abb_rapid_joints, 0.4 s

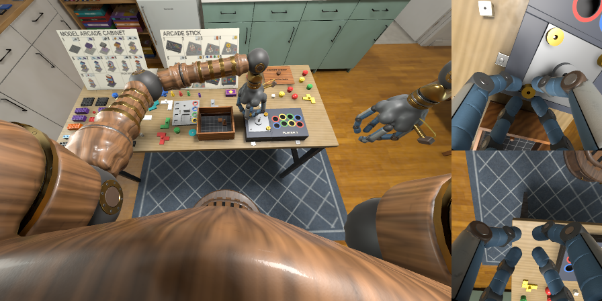R joints 95 89 -89 125 89 -92 -27, 448 -524 999, 0 0 -100, 55 84 0, 30, tips 0 -25 178, 25 0 179, 0 25 179, -24 0 178. L joints 19 69 -86 98 72 -95 153, 601 -68 875, -3 -4 -100, -25 -97 5, 28, tips 0 24 178, 23 0 178, 0 -24 178, -24 0 178. Torso joints 300. Base. Camera 77 1 1524, 41 5 -91, 11 -99 0
T_ROB_R: MoveAbsJ [95.4,88.6,-89.1,125.5,89.3,-91.8,-26.8], vmax, fine, tool0;
T_ROB_R: g_MoveTo 30.4;
T_ROB_R: Set_thumb [0.0,-24.7,178.5];
T_ROB_R: Set_index [25.0,-0.1,178.5];
T_ROB_R: Set_middle [0.3,25.2,179.0];
T_ROB_R: Set_ring [-24.5,-0.2,178.2];
T_ROB_L: MoveAbsJ [19.2,68.6,-85.9,98.0,71.9,-94.8,152.6], vmax, fine, tool0;
T_ROB_L: g_MoveTo 27.9;
T_ROB_L: Set_thumb [0.0,24.0,178.5];
T_ROB_L: Set_index [23.5,-0.1,178.2];
T_ROB_L: Set_middle [0.1,-23.5,178.3];
T_ROB_L: Set_ring [-23.9,-0.2,178.3];
Set_torso [299.6];
Set_base [0.0,0.0,0.0];

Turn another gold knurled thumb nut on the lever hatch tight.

T_ROB_R: MoveAbsJ [95.4,88.5,-89.2,125.4,89.2,-91.8,-26.8], vmax, fine, tool0;
T_ROB_R: g_MoveTo 30.3;
T_ROB_R: Set_thumb [0.0,-24.8,178.5];
T_ROB_R: Set_index [25.1,-0.1,178.5];
T_ROB_R: Set_middle [0.4,25.3,178.8];
T_ROB_R: Set_ring [-24.4,0.2,178.1];
T_ROB_L: MoveAbsJ [19.0,68.2,-86.3,97.7,71.4,-94.6,152.5], vmax, fine, tool0;
T_ROB_L: g_MoveTo 15.9;
T_ROB_L: Set_thumb [0.0,20.2,176.8];
T_ROB_L: Set_index [18.2,-0.1,176.3];
T_ROB_L: Set_middle [-0.2,-17.8,176.1];
T_ROB_L: Set_ring [-17.7,-0.2,176.5];
Set_torso [300.4];
Set_base [0.0,-0.2,0.0];
